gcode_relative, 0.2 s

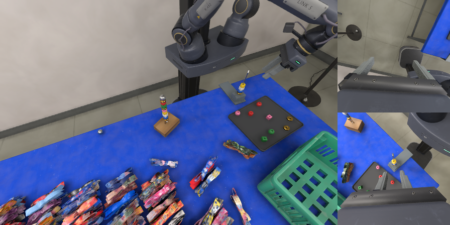R 457 -84 183, -37 -33 -87, -66 75 0, 35. L 406 401 323, 0 0 -100, 0 -100 0, 110. Base. Camera 698 -641 607, -54 25 -80, 51 86 -8

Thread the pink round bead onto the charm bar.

T1 G91 G1 X17.3 Y-13.1 Z-3.9 A-0.1 B0.0 C-7.6 S34.6
